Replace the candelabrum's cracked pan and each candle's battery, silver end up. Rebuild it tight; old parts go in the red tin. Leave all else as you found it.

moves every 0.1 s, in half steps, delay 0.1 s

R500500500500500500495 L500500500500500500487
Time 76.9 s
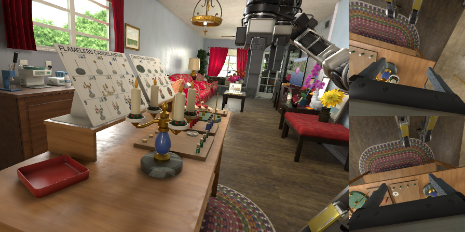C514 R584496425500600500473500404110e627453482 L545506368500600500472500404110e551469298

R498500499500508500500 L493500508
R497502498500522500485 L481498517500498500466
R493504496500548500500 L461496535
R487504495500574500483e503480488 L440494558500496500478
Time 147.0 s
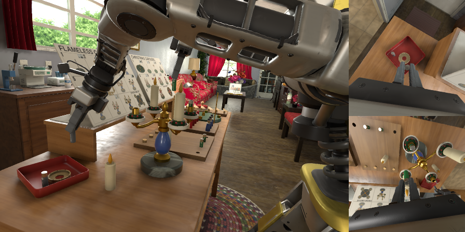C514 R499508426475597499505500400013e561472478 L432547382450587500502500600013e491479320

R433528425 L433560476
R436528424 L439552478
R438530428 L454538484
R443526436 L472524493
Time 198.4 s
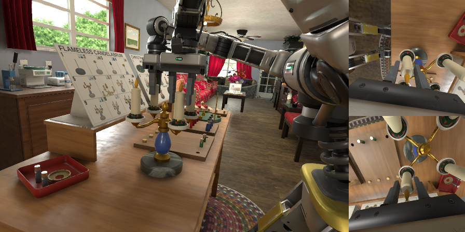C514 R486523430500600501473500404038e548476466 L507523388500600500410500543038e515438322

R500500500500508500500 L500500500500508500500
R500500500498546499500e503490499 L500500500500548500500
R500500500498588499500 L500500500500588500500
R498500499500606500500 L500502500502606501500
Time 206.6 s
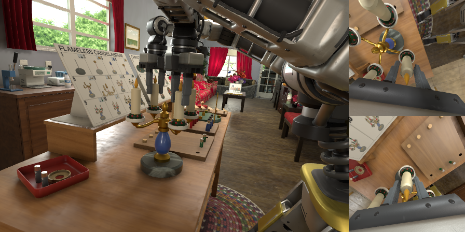C514 R486523430500600500572500569038e550463462 L507523388500600500556500417038e495466316

R500500500500608500500 L500502500500610500500e493520500
R500500500500608500500 L500500500500608500500
R500500500499608502500e505478487 L500500500500608500500
R500498500499602502500 L500502500500602500500
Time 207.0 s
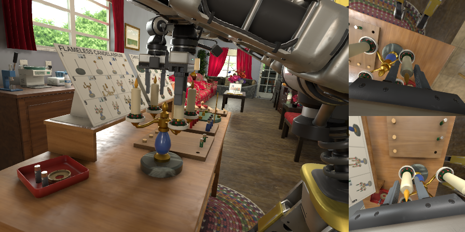C514 R486523430500600500599500484038e551459460 L507522388500600500467500406038e493471316

R500498500500564500500 L500500500500562500500
R500500500 L500500500500520500500
L500500500
R500500500500500500462 L500500500500500500462
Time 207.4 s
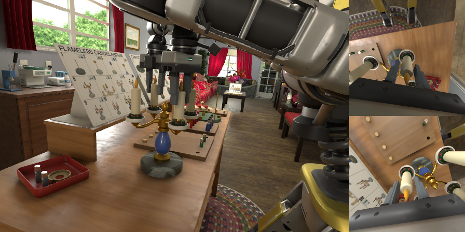C514 R486523430500600501585501447038e551456458 L507523388500600500434501425038e493474317

hold
L500500500
hold
hold
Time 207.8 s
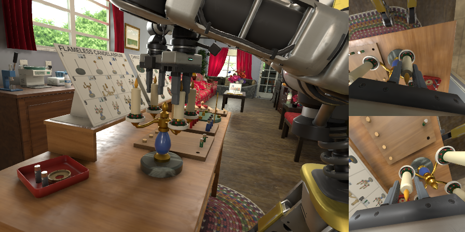C514 R486523430500600501585501447038e551456458 L507523388500600500434500425027e493474317

hold
R500500500500492500500 L500500500500492500500
R500500500500454500500 L500500500500454500500
R500500500500412500500 L500500500500414500500e507478497
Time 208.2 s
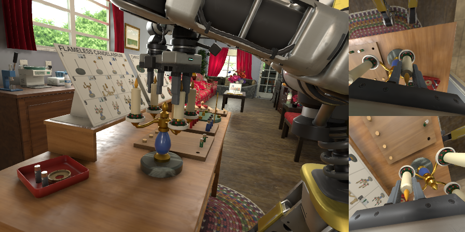C514 R486523430500600500589500454027e551457458 L507523388500600500439500421027e493474317

R500500500500394500500 L500500500500396500500
R500500500500392500500 L500500500500392500500
R500500500500392500500 L500500500500390500500
R500500500500392500500 L500500500500390500500e510476499
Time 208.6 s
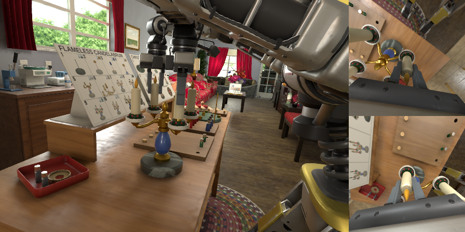C514 R486523430500600500595500531027e551460461 L507522388500600500514500401027e494469316

R500500500500392500500 L500500500500392500500
R500500500500390500500e497512505 L500500500500392500500
R500500500500390500500 L500500500500392500500
R500500500500392500500 L500500500500392500500e512474500
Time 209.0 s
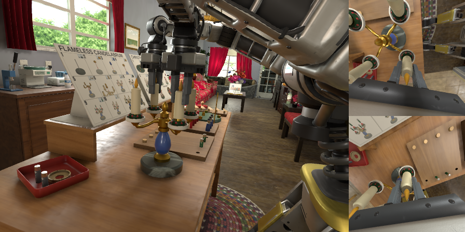C514 R486522430500600500541500591027e550464463 L507522388500600500582500443027e496465316

R500500500502392501500 L500500500500390500500
R500500500502392501500 L500500500500390500500
R500500500500390500500 L500500500501392498500e515472502
R500500500502390501500 L500500500501392498500
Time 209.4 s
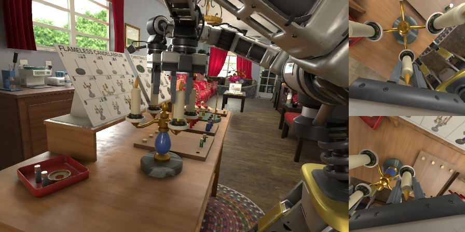C514 R486522430500600500461500592027e549468464 L507522388500600500597500523027e498459316

R500500500502392501500 L500500500500392500500
R500502500500392500500 L500500500500390500500
R500502500500390500500e499506502 L500500500500390500500
R500500500502390501500 L500500500500392500500
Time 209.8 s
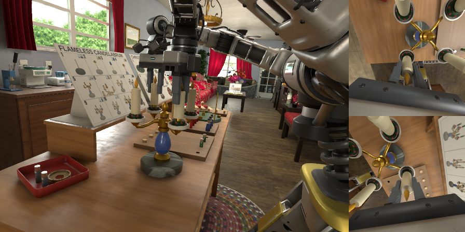C514 R486522430500600500406500533027e549471465 L507522388500600500548500588027e502453317

R501502498502392501500 L500500500501392498500e524468507
R501502498500392500500 L500500500500392500500
R501500498500390500500 L500500500500392500500
R501500498500390500500 L500498500500392500500
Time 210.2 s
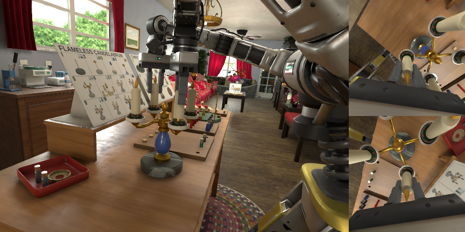C514 R486522430500600500412500452027e548473466 L507522388500600500468500595027e507446319

R501498498500392500500 L502498501500392500500
R500496500500400500500 L502496501500398500500
R500496500500438500500 L500494500500436500500
R500496500500478500500 L500494500
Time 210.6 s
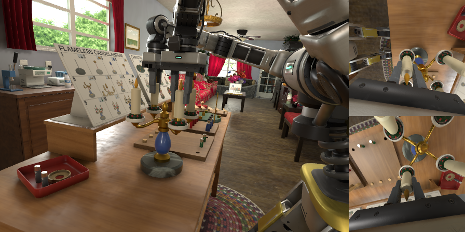C514 R486522430500600500469500405027e548475466 L507522388500600500411500546027e513440321

R500496500
hold
hold
hold
R500486500 L500486500
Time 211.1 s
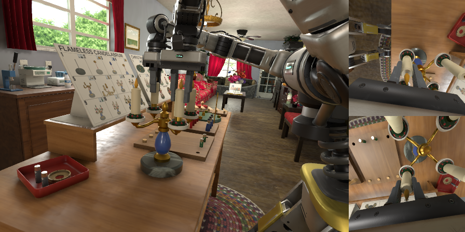C514 R486521430500600500473500404027e548475466 L507521388500600500410500543027e514439321

R500470500 L500470500
R501452498 L500452500
R502440501 L499440497
R506444510 L495446492500502500500
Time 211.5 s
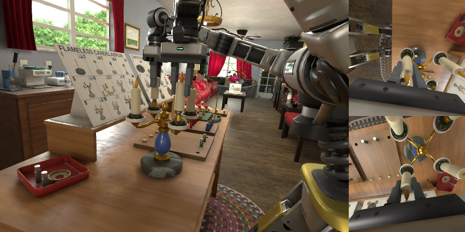C514 R486517430500600500473500404027e548472465 L507517388500600500410500543027e516437320

R511464521500502500500e515478506 L489468487500506500500
R519508542500506500500 L479516473500512500500e493508477
R528550559500506500500 L468562460500516500500
R531570565498506499500 L464582455500518500500
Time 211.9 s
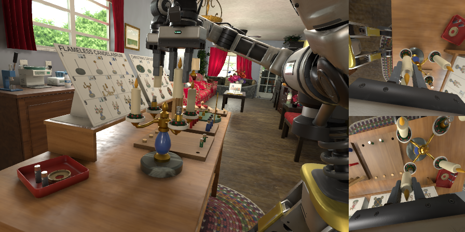C514 R488507434499600500472500404027e551469467 L505508385500600501411499546027e516437315

R534572564498508499500 L465584453500520500500
R531574561500508500500 L470586457500520500500e456552469
R529578557500506500500 L473588463500520500500e449568468
R523586547500504500500 L475592469500514500500e449578472
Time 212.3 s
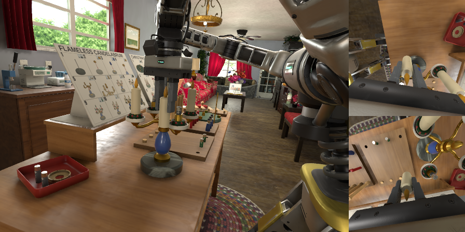C514 R496524449499600500466500406027e561477480 L497528374500600500420500560027e508446308

R518592536500504500500 L480596474500508500500e456578481
R513596524 L489598484e461578491
R508598514 L495598492e467570504
R501592505 L498590496e473566507
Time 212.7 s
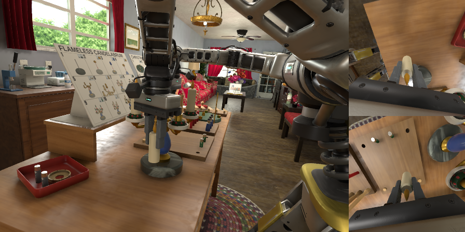C514 R500545457500600500463500407027e567486485 L492549369501600500425500566027e498463304

R499582502 L500580500e478560510
R500562500 L500562500e486540508
R500546500 L500544500e491534504
R500532500 L500532500e493534500
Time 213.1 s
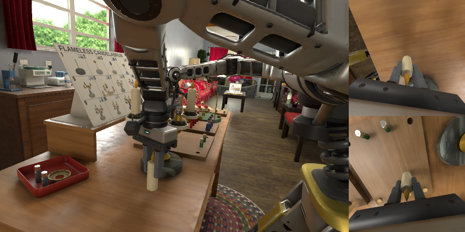C514 R500561458500600500464500407027e566494485 L492566368501600500425500566027e493476306

R501524498 L500526500e495528501
R501514498 L500514500e497516501
hold
L500502500500500500500
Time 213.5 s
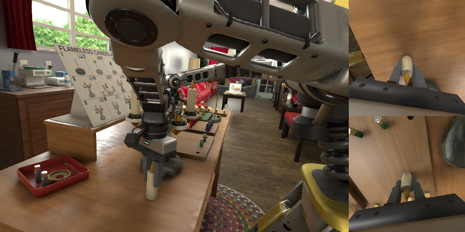C514 R500568458500600500464500407027e565496485 L492573368500600500425500566027e492481306

hold
R500502500500500500511 L500502500500500500511
hold
hold
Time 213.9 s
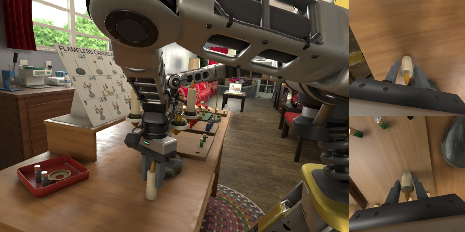C514 R500568458500600500464500407035e565496485 L492573368500600500425500566038e492481306

hold
R500496500 L500496500
R499486502 L500484500
R499470502 L500466500
R500444500 L500438500
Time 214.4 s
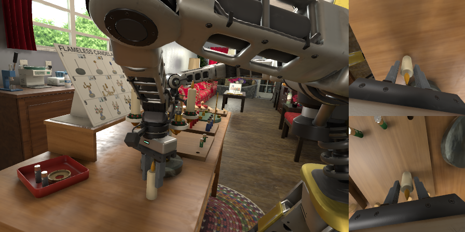C514 R500568458500600500464500407038e565496485 L492572368500600500425500566038e492481305

R501422498 L500412500
R500408500 L502400501
R508410502 L503396507499502502500
R539452509501506498500e536472517 L511400521496512507500
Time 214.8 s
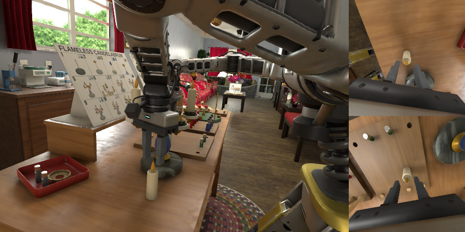C514 R500551458499600500464500407038e567490486 L492554369500600501425500566038e495473301

R571500514501514498500 L520406537493524512500e515440537
R585532518498518499500 L522410548491530515500
R587546519498516499500 L522412553491530518500
R587552519500516500500 L518422555491530518500
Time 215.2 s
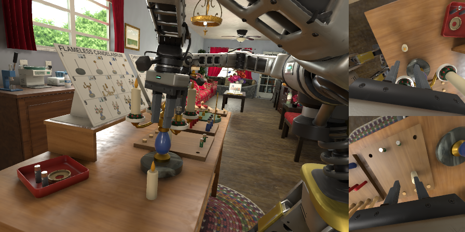C514 R513548461500600500456500410038e578487491 L496532376491600497436497577038e499460307

R585550518500516500500 L511432560491530518500
R581548516499514497500 L503448569491532518500
R572542515499514497500 L492464577493532516500
R554532511500510500500 L480480584493530516500
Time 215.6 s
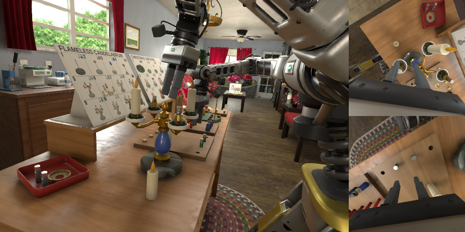C514 R532559465500600500445500416038e596492496 L498517389476597494457495590038e503452322

R534520506500506500500 L472494590493530519500
R517508503 L466506596493532519500
R503502502 L460514599493530519500
L459518597494530518500
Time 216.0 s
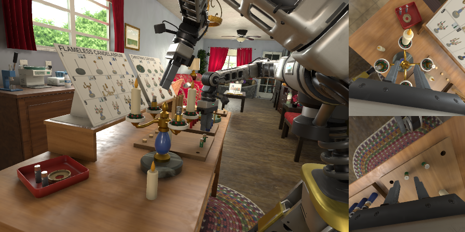C514 R540564466500600500441500419038e604494496 L493515409462593496480496598038e506453340

L461516589495528516500
L472512567496520514500
L482508543499512509500
L489504519500506504500
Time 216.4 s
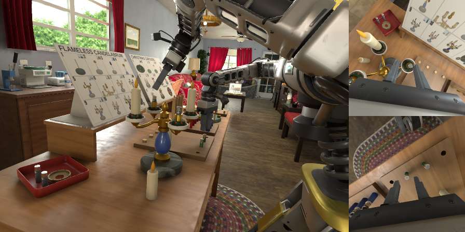C514 R540564466500600500441500419038e604494496 L486518428452588500499500600038e511459356

L495500504
hold
L500500500
hold
hold
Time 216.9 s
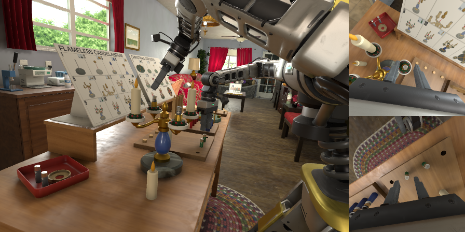C514 R540564466500600500441500419038e604494496 L484518430450587501502500600038e511460358

hold
R503510499 L500510500
R503520499 L502520501
R500532500 L502532501
R500540500 L500540500
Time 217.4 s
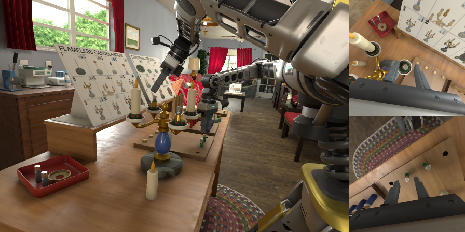C514 R541567466500600500441500419038e604495496 L485521430450587501502500600038e511461359

R500536500 L498536499
R500526500 L500524500
R500512500 L501512498
L501504498
